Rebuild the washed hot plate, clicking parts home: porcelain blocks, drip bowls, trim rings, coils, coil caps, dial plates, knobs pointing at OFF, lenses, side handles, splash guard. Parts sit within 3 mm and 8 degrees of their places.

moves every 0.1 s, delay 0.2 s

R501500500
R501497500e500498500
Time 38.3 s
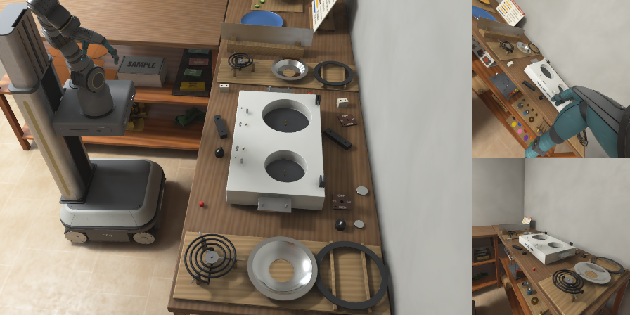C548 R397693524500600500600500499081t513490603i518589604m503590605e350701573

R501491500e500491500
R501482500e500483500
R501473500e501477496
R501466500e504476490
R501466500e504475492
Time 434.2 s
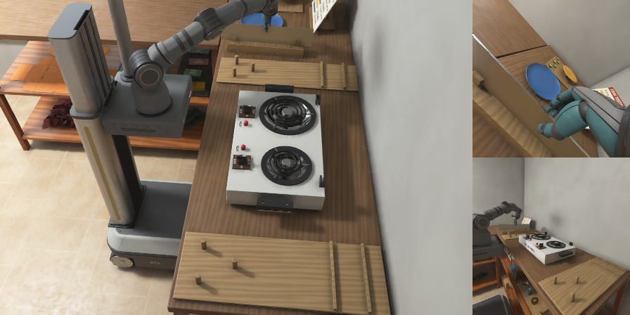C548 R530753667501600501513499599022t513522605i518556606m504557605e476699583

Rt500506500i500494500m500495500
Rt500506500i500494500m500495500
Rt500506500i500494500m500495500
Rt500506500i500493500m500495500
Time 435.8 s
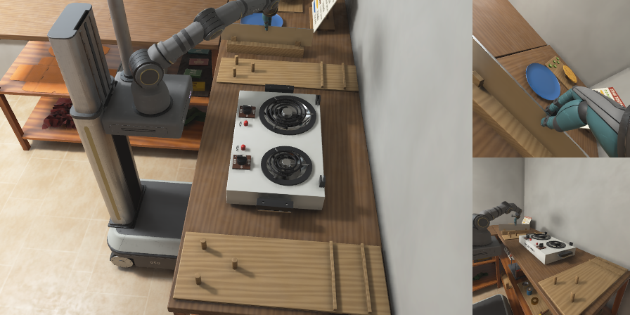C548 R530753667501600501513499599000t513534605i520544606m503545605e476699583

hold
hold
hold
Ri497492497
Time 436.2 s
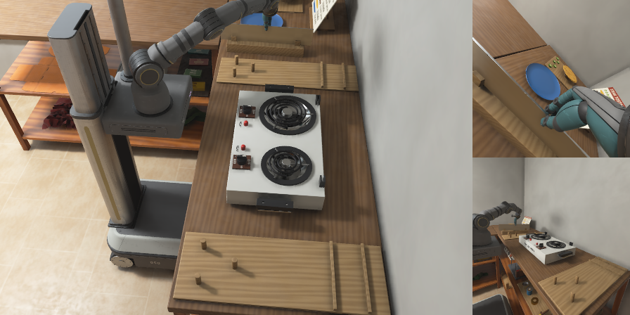C548 R530753667501600501513499599000t513533605i520544606m503545605e476699583

hold
hold
Rt502518493
hold
hold
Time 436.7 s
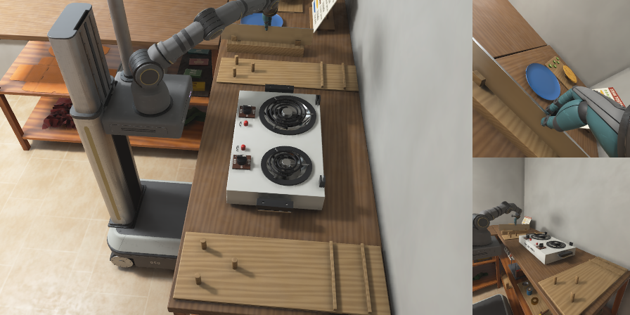C548 R530753667501600501513499599000t513534605i518546606m503546605e476699583

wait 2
R500494499
R500488499
R500483499
R499480499
R499480499
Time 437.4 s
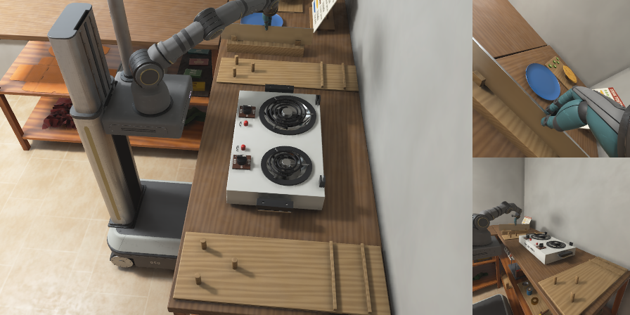C548 R530751667501600501513499599000t513534605i518546606m503546605e476699583

R500482499
R500486499
hold
hold
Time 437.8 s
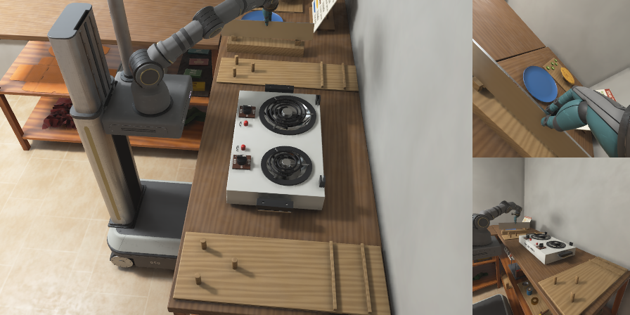C548 R530746667501600501513499599000t513534605i518546606m503546605e475698584

hold
hold
R500490498
R500482497
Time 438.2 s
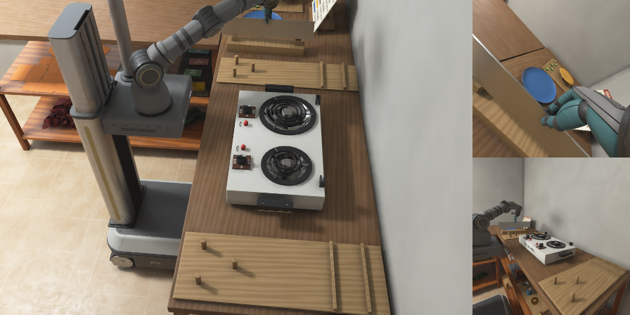C548 R530745667501600501513499599000t513535605i518546607m503546605e475698584

R501472492
R502467487
R506465477
R507466469
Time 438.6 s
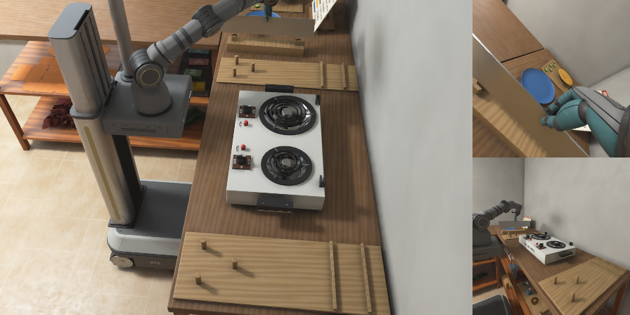C548 R531740666501600501513499599000t513535605i518546607m503546605e474696584

R508473466500503501500
R507479468500507501500
R507485469500510501500
R507488470500512500500
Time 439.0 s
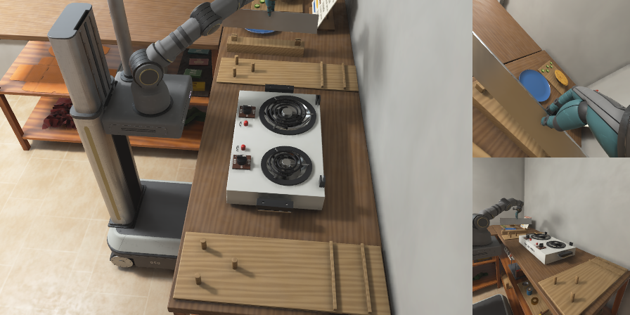C548 R533731659501600501514499599000t513535605i518546607m503546605e474692580

R507490468500512500500
R508492467500512500500
R508493464500513500500
R509494462501513500500
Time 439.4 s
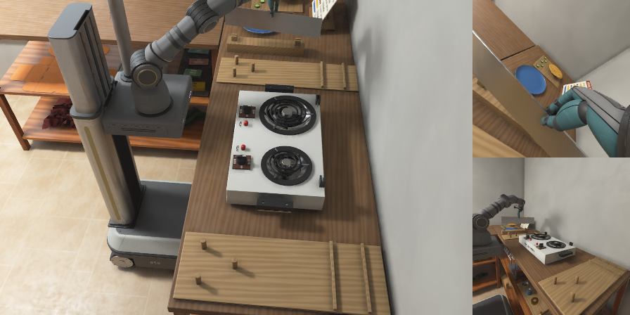C548 R535727650500600501525499597000t513535605i518546607m503546605e471685572

R509494460501513500500
R510495458501512500500
R511496456500512500500
R511497454500513500500
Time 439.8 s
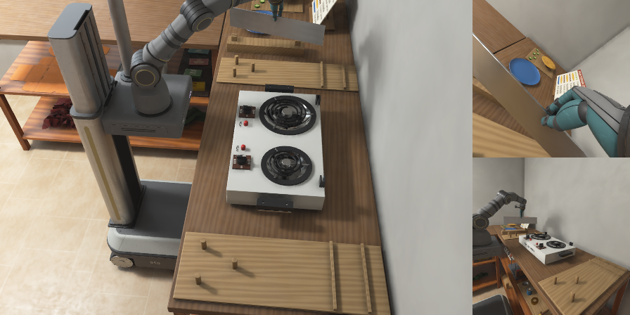C548 R538725637500600502540498592000t513535605i518546607m503546605e467678563

R511498453500513501500
R511499453501513500500
R511499452501512500500
R512499452500512500500
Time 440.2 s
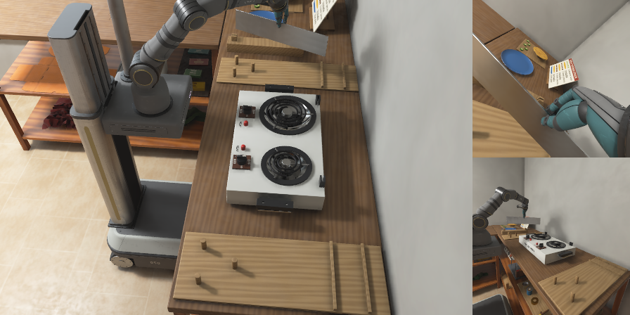C548 R541725623500600502552498586000t513535605i518546607m503546605e462674557

R511499452500512500500
R512499453500513500500
R512498453500513500500
R511498453501513500500
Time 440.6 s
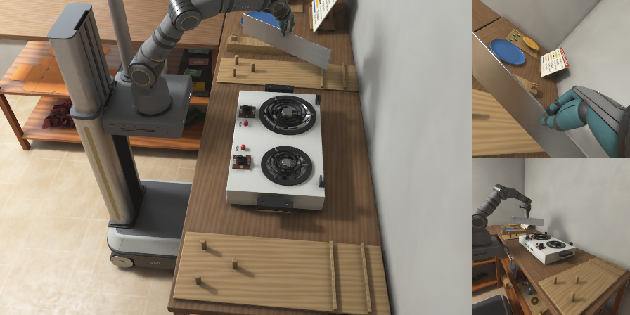C548 R545725609501600502562498578000t513535605i518546607m503546605e459671553

R511498452501513500500
R511499452501513500500
R511499452500512500500
R512499453500512500500
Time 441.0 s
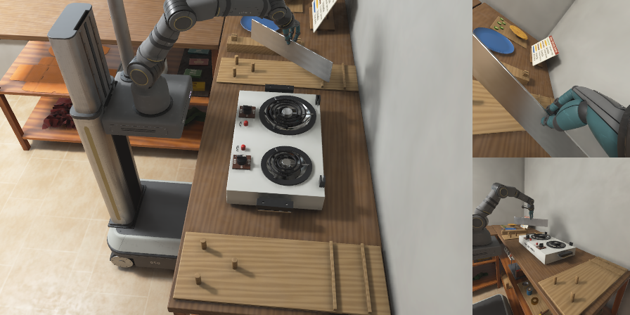C548 R548725595501600503573497569000t513535605i518546607m503546605e456670550

R512499453500512500500
R512499453501513500500
R511498453501513500500
R511498452500513500500
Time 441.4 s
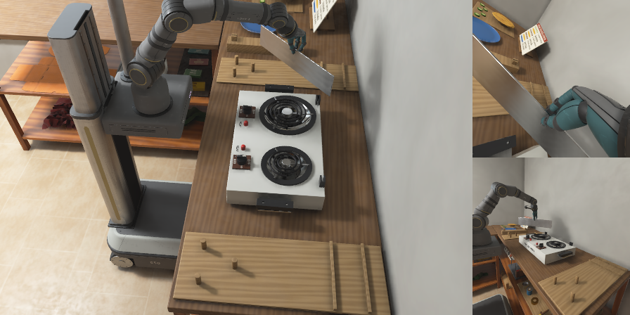C548 R552725580502600503581497558000t513535605i518546607m503546605e455669547

R511498453500513499500
R511499453500512499500
R511499453500512499500
R512499453500513500500
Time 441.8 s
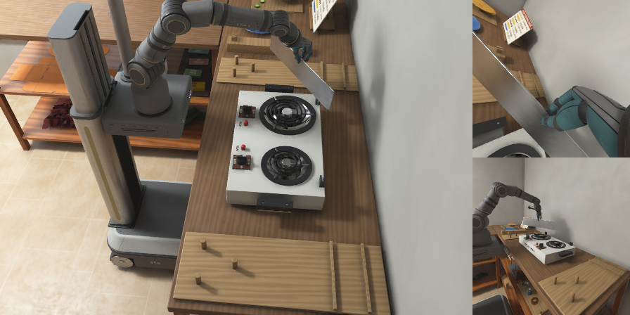C548 R556725566502600504588496546000t513535605i518546607m503546605e455670544

R512499453500513500500
R511499453501513500500
R511499453501513499500
R511499453501512499500
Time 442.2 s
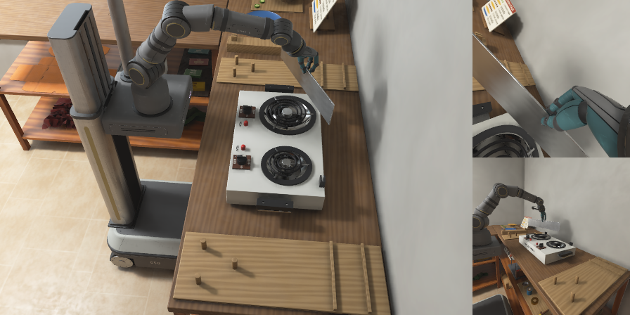C548 R559725551503600503594496534000t513535605i518546607m503546605e457672541

R511499453500512499500
R511499453500512500500
R512499453500513500500
R511499454500513499500
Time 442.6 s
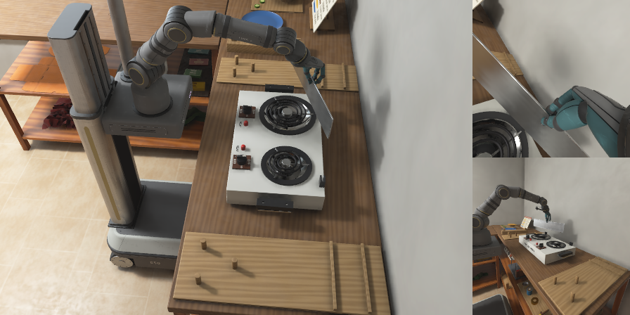C548 R563725537504600504598495521000t513535605i518546607m503546605e459674538

R511500456500513499500
R510501459500513499500
R509503464500512499500
R507506469500511499500
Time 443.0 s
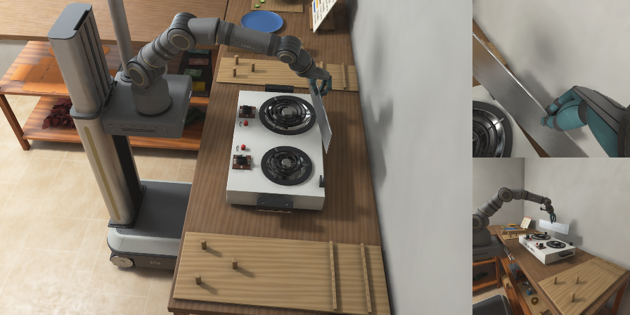C548 R566725523505600504600495508000t513535605i518546607m503546605e463678535

R506510472500508499500
R505514475500505500500
R504517482
R503516488
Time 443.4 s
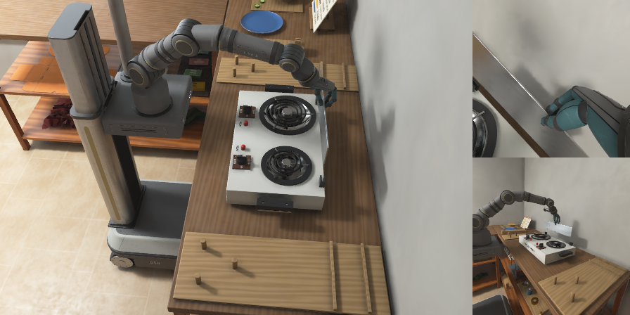C548 R569728513506600503600494497000t513535605i518546607m503546605e465682533

R501512494
hold
hold
R500500500
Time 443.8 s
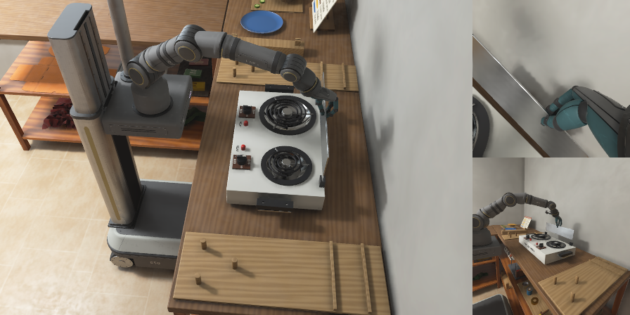C548 R570733509506600503600494495000t513535605i518546607m503546605e467684531

hold
hold
hold
hold
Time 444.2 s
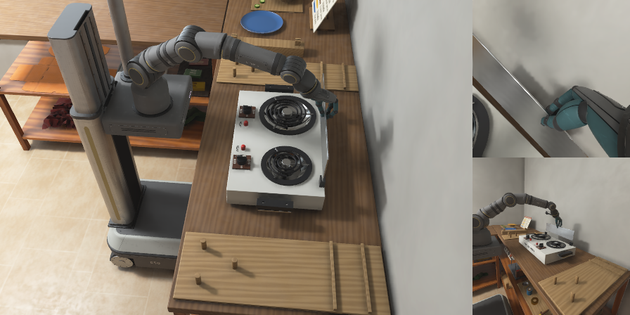C548 R570733509506600503600494495000t513535605i518546607m503546605e467684531

R499499501
hold
hold
hold
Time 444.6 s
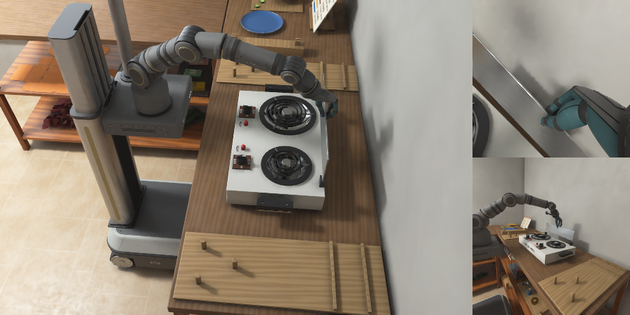C548 R570733509506600503600494495000t513535605i518546607m503546605e467684531

hold
R499499500499500499500
R499500501497500499500
hold
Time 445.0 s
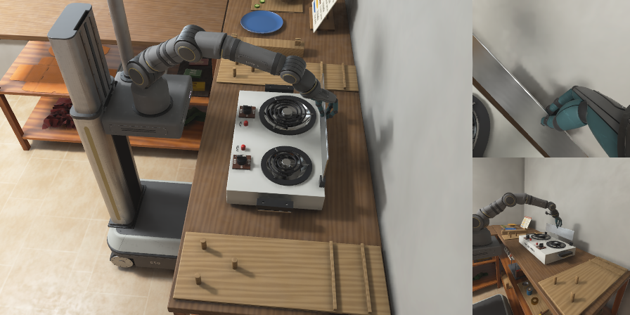C548 R570733509506600503600494495000t513535605i518546607m503546605e467684532

R499500501497499499500
R499500501498499499500
R500499500498499499500
R500499500499500499500
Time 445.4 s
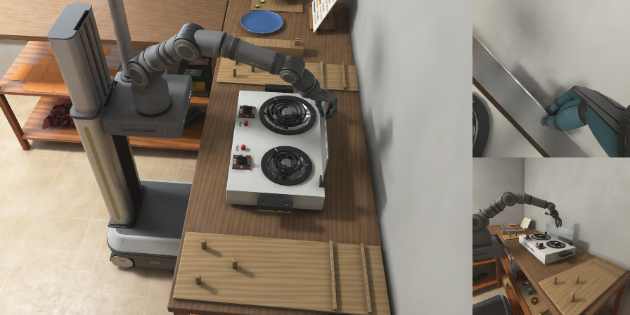C548 R569734509507600500600493496000t513535605i518546607m503546605e466683532

hold
hold
hold
hold
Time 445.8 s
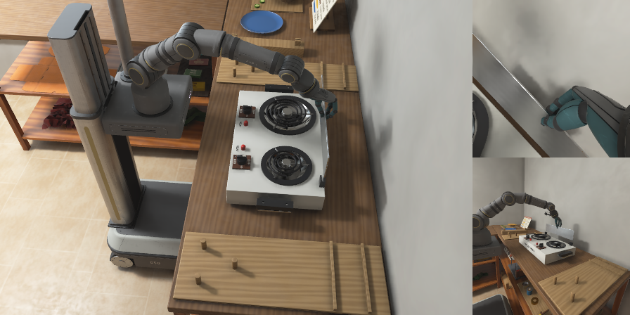C548 R570734509508600499600492496000t513535605i518546607m503546605e466682532

hold
R499500500
R499501500499500500500
hold
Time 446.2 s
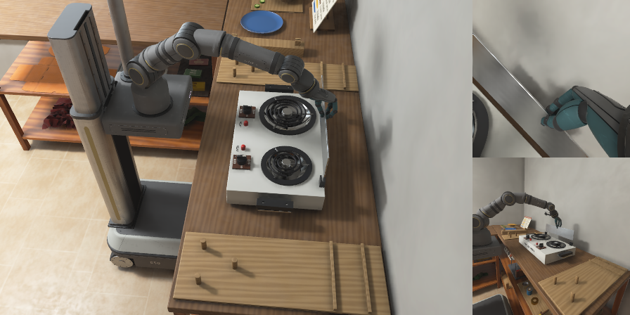C548 R570734509508600499600492496000t513535605i518546607m503546605e466682532

R500502500
R500502500
R500504500
R500505500
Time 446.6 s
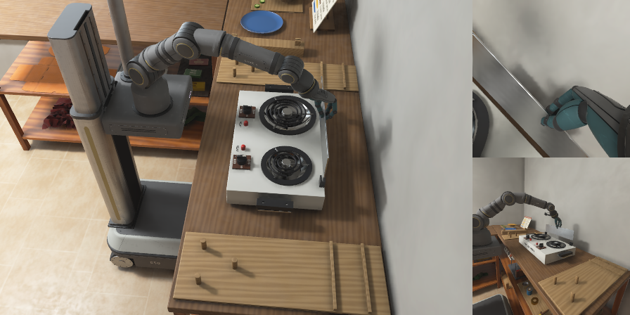C548 R569735509508600498600492496000t513535605i518546607m503546605e466682533

R499505500
R499505500
R499505501
R500504502
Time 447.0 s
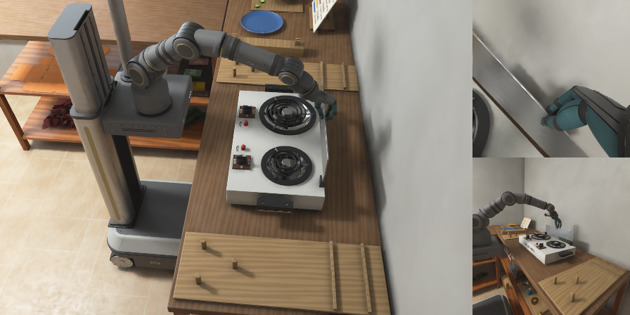C548 R569737509508600498600492496000t513535605i518546607m503546605e466682532

R500504503500499500500
R500504503
R500504502
R500504500501500500500
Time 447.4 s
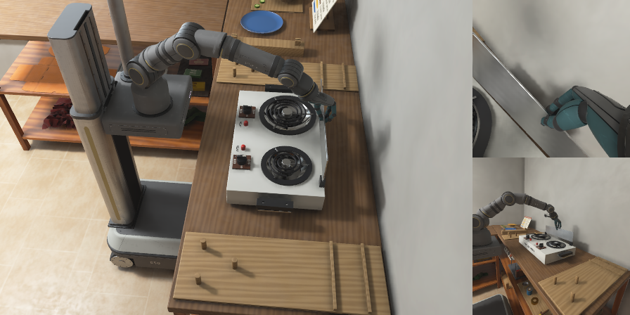C548 R570738510508600498600492497000t513535605i518546607m503546605e466683532

R500505500
R500505499502500500500
R499505499
R499505498502500500500
